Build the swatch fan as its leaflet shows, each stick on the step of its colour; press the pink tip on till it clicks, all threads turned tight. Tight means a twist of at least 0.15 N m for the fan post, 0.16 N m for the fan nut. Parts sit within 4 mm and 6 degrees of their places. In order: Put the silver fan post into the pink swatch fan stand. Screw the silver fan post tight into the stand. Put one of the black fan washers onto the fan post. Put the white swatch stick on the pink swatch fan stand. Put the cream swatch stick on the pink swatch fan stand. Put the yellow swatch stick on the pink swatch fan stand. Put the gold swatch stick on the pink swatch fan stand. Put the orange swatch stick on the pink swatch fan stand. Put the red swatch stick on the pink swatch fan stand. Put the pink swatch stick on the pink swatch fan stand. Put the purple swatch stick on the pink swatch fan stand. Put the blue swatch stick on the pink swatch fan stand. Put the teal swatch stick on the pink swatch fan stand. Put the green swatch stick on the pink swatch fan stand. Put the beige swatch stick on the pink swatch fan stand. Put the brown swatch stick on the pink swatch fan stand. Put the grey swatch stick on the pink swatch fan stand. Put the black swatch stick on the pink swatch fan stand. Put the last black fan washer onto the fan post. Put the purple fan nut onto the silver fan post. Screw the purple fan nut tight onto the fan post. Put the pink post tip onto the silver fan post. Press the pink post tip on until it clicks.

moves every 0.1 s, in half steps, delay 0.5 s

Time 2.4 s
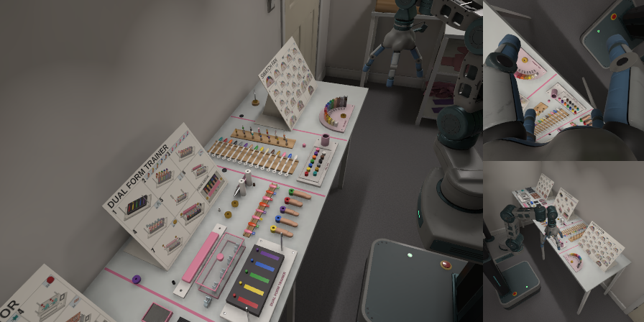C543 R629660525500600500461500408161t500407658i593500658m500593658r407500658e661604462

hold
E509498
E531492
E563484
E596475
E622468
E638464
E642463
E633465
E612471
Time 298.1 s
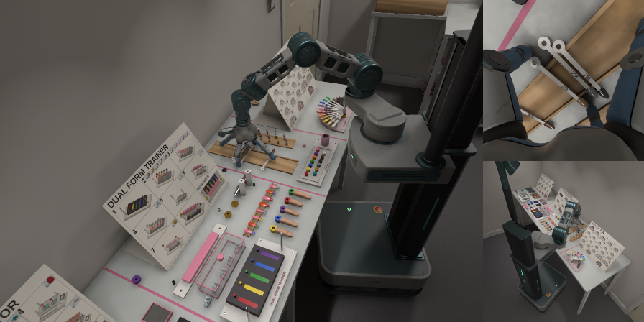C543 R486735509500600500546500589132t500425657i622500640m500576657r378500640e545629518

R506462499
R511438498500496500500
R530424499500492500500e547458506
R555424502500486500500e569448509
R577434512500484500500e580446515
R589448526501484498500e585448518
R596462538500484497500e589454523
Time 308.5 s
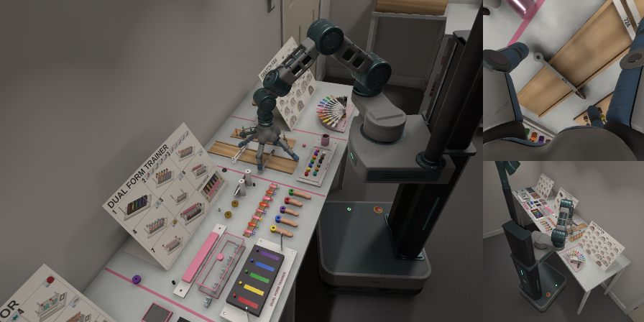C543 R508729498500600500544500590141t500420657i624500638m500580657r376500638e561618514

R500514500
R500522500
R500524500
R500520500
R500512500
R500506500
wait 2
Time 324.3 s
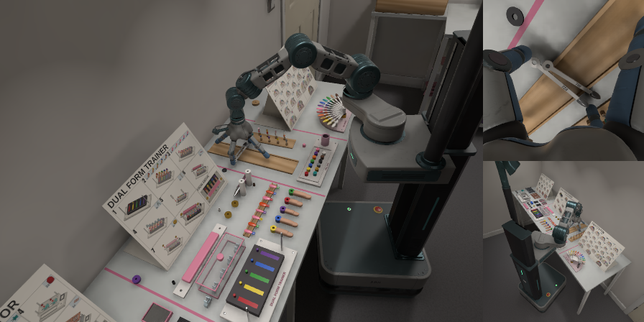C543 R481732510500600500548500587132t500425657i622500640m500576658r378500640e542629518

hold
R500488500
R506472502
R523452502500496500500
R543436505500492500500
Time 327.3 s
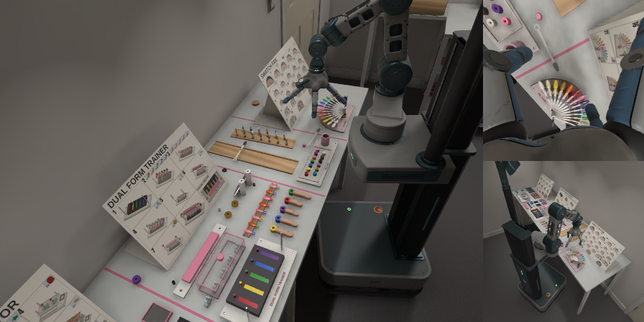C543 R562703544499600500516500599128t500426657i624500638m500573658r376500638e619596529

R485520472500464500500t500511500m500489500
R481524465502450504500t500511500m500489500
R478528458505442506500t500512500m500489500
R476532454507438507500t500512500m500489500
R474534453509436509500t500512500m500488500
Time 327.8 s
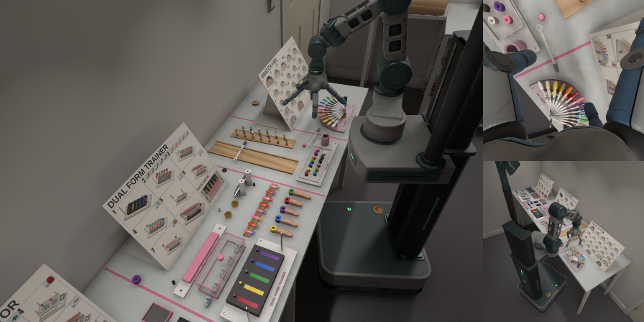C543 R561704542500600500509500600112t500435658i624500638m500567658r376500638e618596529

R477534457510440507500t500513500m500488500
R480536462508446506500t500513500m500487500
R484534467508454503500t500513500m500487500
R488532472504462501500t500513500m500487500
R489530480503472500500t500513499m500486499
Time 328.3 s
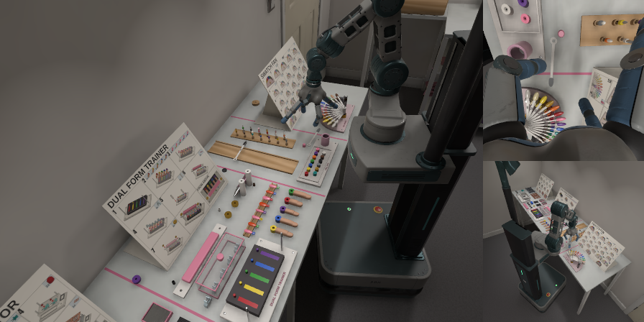C543 R555712532495600503460495591080t500453658i624500638m500552658r376500638e611596528

R492530487503480500500t500506499m500486499
R496524492500488500500m500497499
R498516496t500501500i499500501m500499500r501500501e491510496
R500506500500500500500t500502500i499500500m500496500r500500499
Rt500499500i499500501m500498500r501500500
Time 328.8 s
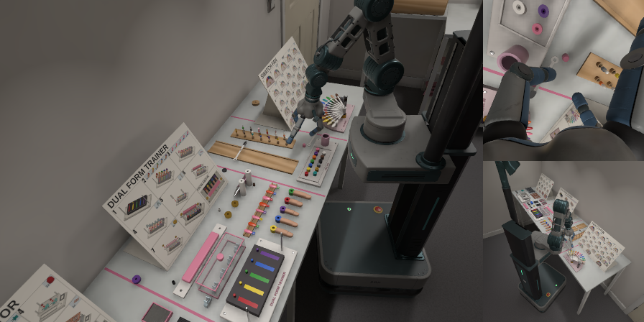C543 R551721523490599506425488565041t500473658i624500638m500533658r376500638e601598525

Rt500499500i498500501m500498500r501500501
Rt500501500i501500499m500497500r499500499
Rt500501500i499500500m500499500r500500501
Ri499500501r502500501
R500502500i501500499m500499500r500500499
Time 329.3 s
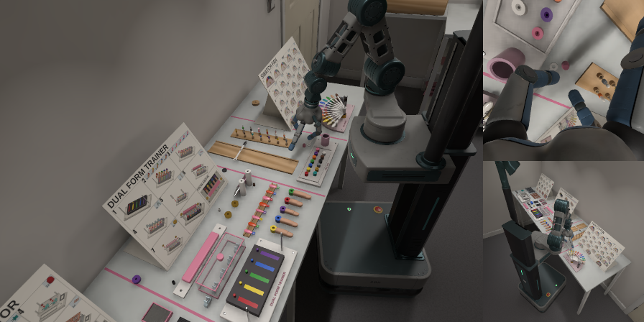C543 R550726521490599506420488559027t500479657i623500639m500524657r377500639e595600523

R502508501t500503499i501500500m500494498r501500501
R502518501t500508496i497500503m500487494r503500503
R500526500t500512494i493500506m500481490r505500504
R500528500t500499500i501500499m500500501r499500499
R500522500t500494504m500509505r496500497
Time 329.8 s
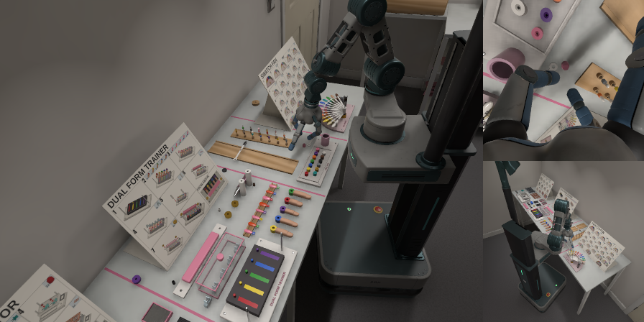C543 R550726521490599506420488559025t500478657i622500639m500522657r378500640e595600523

R500514500
R500508500
hold
hold
hold
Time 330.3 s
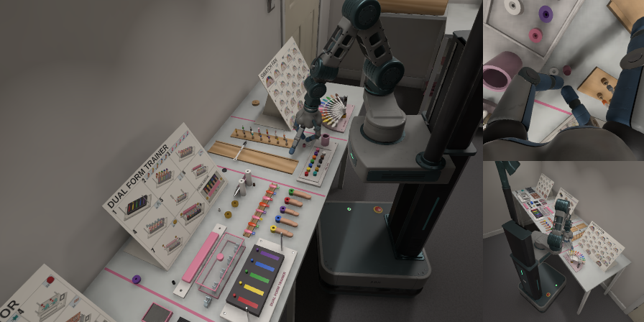C543 R550731521490599506420488559006t500485654i620500641m500510653r380500641e591603522

hold
R500502500
R500504500
hold
R500500500
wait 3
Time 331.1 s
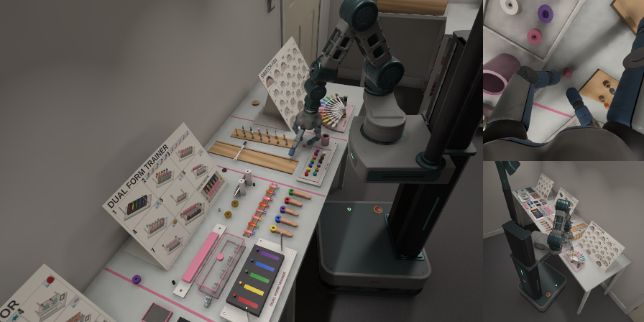C543 R550733521490599506420488559021t500480658i624500638m500520658r376500638e589604522

hold
Rt500499500
hold
R499502502
R500502503
R500502503e507504500
R499504504500498500500e510508500
R500502507502496501500e504506501
R498502510502494501500
R494502515500492500500
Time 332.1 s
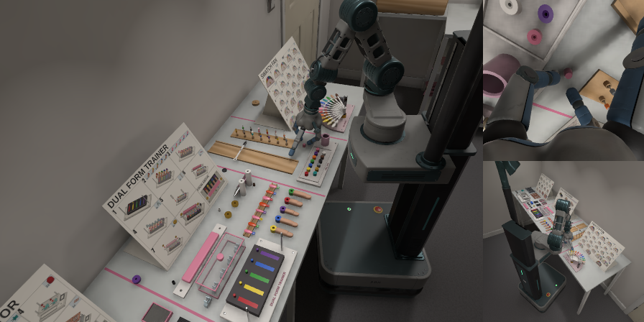C543 R550733521490599506420488559021t500480657i624500638m500520658r376500638e588604522

R493502520500490500500
R493502520503488500500
R492502519503486500500t500498501
R490502515501486498500t500499501
R490500515500490500500
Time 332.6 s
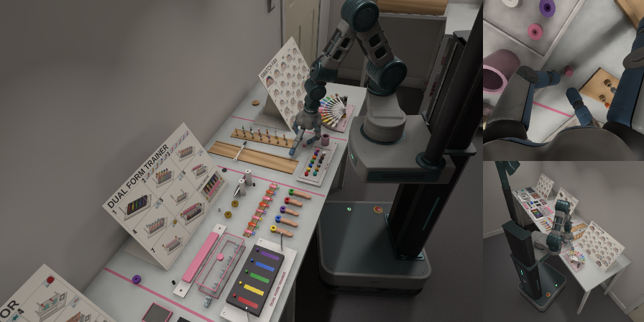C543 R550733523489599507419488557021t500480657i624500638m500520658r376500638e590605523

R490500510502492501500t500501500
R494500508
R498500503500498500500
R499500502
hold
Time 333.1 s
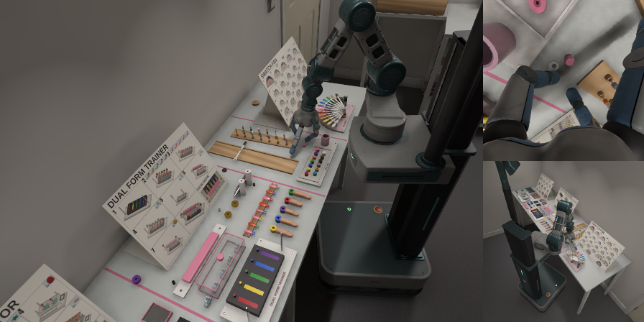C543 R548734528490599506413488547022t500479658i624500638m500520658r376500638e588605525

hold
R500494500
R504488501500498500500
R513486502500492500500
R524486504500484500500
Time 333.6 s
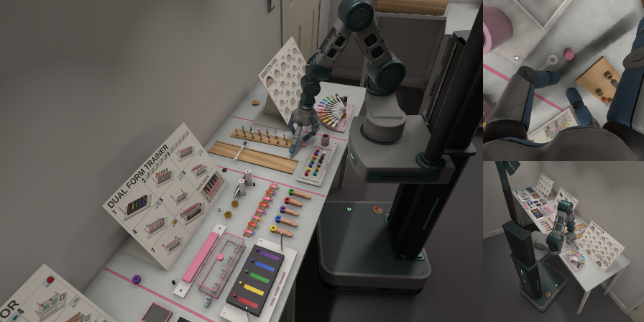C543 R546734530489599506411488544021t500479658i624500638m500520658r376500638e587605526

R534490504500478500500e540494502
R539496503498476499500e542494503
R538500502500476500500e530496502
R530506502500480500500e522500501
R520510502500488500500e510506500
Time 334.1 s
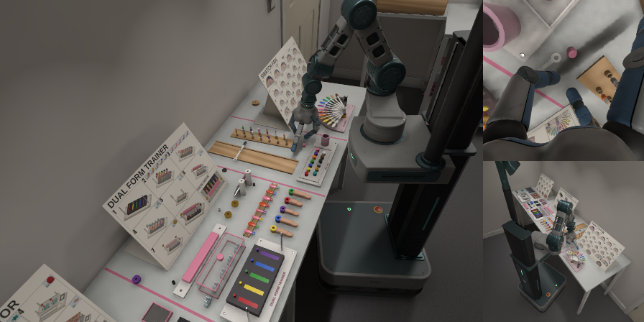C543 R548731530489599506409487540021t500479658i624500638m500520658r376500638e590604527

R512512501500494500500e501510498
R503512500
R500510500
hold
R500502500
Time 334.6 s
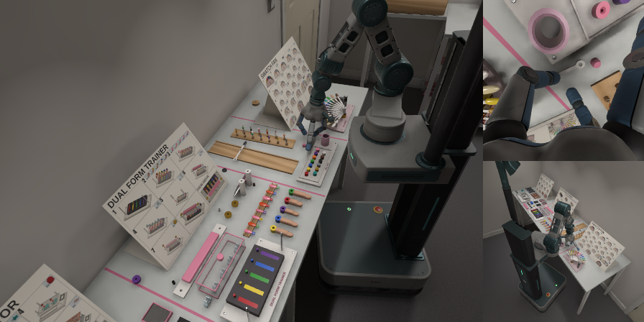C543 R557731531488599503403487521021t500479658i624500638m500520658r376500638e599603527

R499500502
R495500504
R492500504
R491500506
R491500506
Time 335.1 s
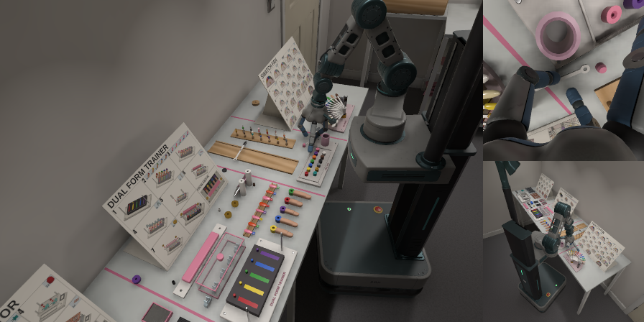C543 R558733531488599503403487520021t500479658i624500638m500520658r376500638e598604527

R492500504
R496500502
R499500502500498500500
hold
hold
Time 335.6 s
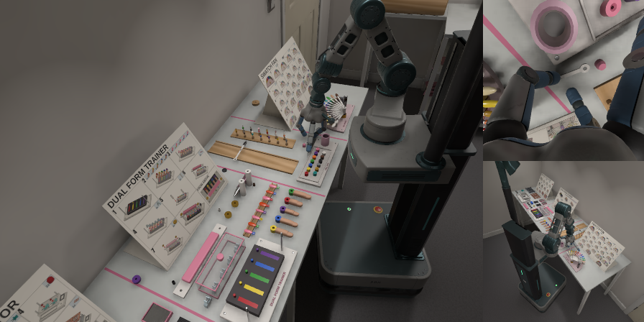C543 R556733532488599503403487520021t500479658i624500638m500520658r376500638e597605528

hold
R501490498
R501482496498502499500
R496480488498510496500
R488484482497520493500
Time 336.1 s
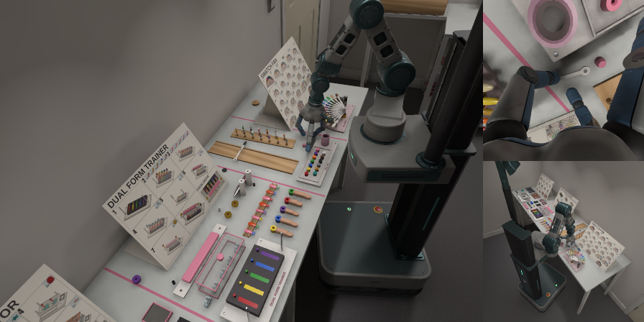C543 R555733532488599503403488519021t500479658i624500638m500520658r376500638e597605528

R484490474497530490500
R480496469495534489500
R481504472495532489500
R484510477497526490500
R490514483497518493500
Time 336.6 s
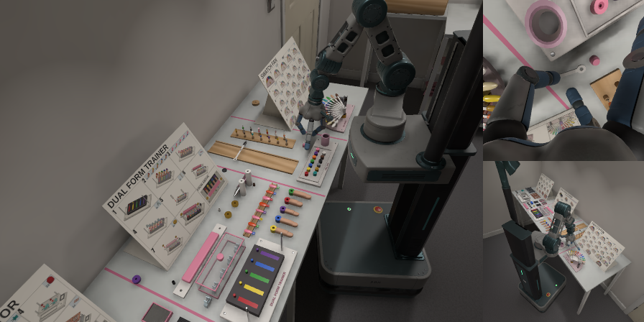C543 R555730531490599502403489524021t500479658i624500638m500520658r376500638e599603528

R492514490498510496500
R498514496
R500510500
R500506500
hold
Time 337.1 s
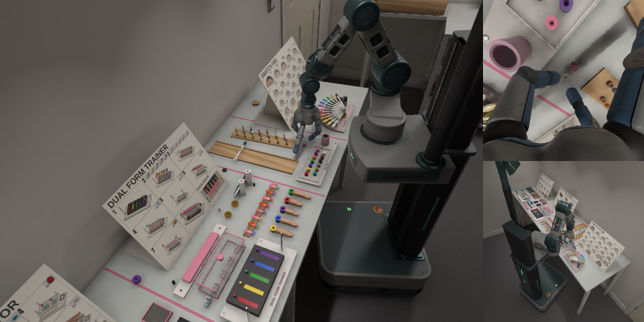C543 R551731524499600501413499549021t500479658i624500638m500520658r376500638e592605525

hold
hold
R500502503
R500502503498500499500
hold
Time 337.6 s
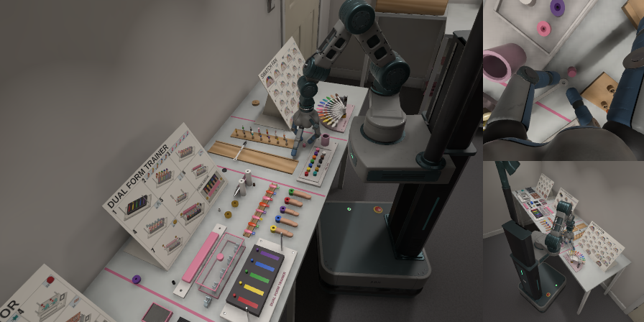C543 R550733523500600500414500552021t500479658i624500638m500520658r376500638e588607525

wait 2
R498502499
hold
R500502500
R500502500
R500504500
hold
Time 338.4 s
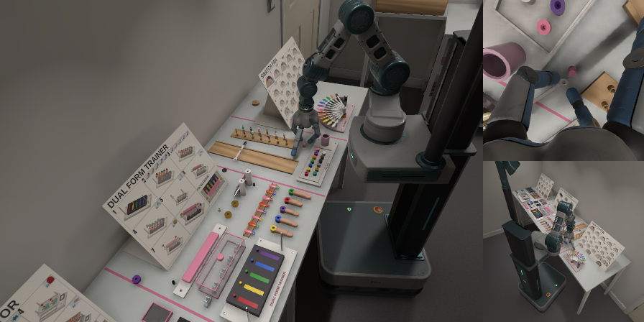C543 R550734523501600499414501552021t500479658i624500638m500520658r376500638e588607526

R500500500m500501500
hold
hold
hold
hold
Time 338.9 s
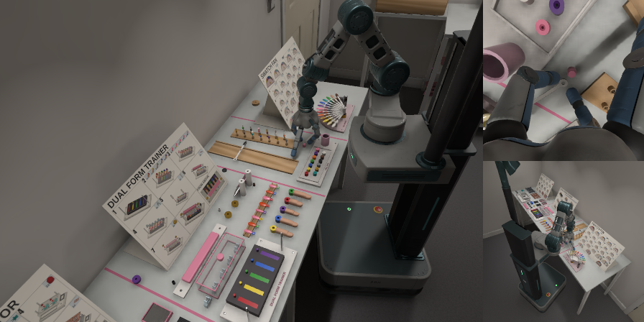C543 R550734523501600499414501552021t500479658i624500638m500520657r376500638e587608526

hold
R500500500500500497500
hold
R500500500
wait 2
Rt500506500m500496500
hold
Rt500506499m500495500
Rt500506499m500495500
Rt500505500m500495500
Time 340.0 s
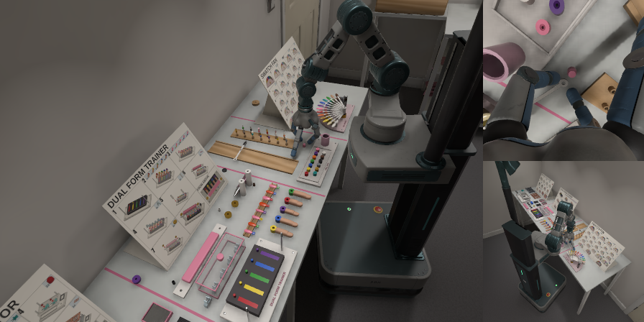C543 R550734523502600499414502552022t500480658i624500638m500520657r376500638e587608526

Rt500504500m500495500
Rt500504500m500495500
Rt500505500m500495500
Rm500495500
Rt500501499m500498499
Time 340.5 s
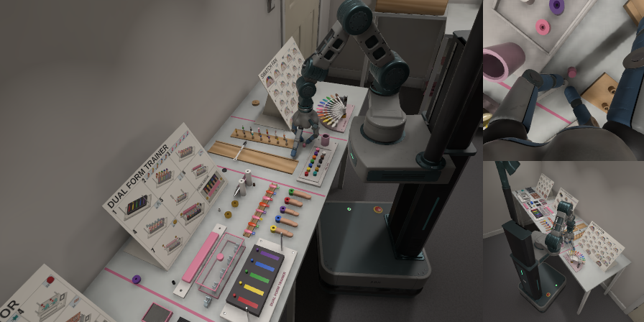C543 R550734523502600499414502552008t500488657i624500638m500515657r376500638e587608526

Rt500504497i497500502m500493496r502500502
Rt500506496i493500506m500490494r506500505
Rt500507497m500490495r507500506
R500496500i493500505r507500506
R500490500i493500505r507500505
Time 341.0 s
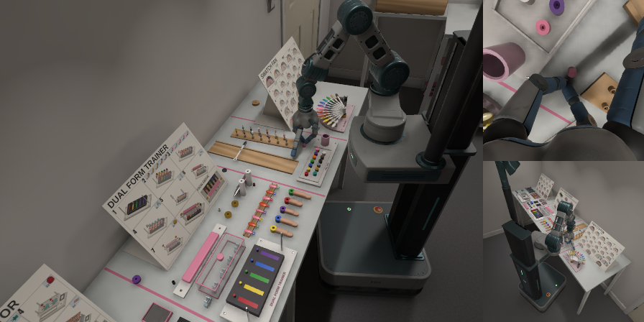C543 R550734523502600499414502552000t500493658i624500638m500509658r376500638e587608526

R500482500i493500505r507500505
R500478500i493500505r507500505
R503478500i493500505r507500505
R500478500i493500504r507500505
R500478500i493500504r506500504
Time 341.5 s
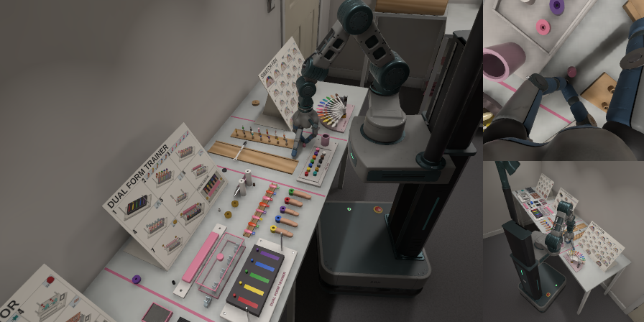C543 R550734523502600499414502552000t500493657i616500645m500509658r383500644e587608526

R498478499i492500504r503500502
R500478500i493500504r501500500
R500476500i494500503r499500499
R500478500r500500499
R500478500r503500501
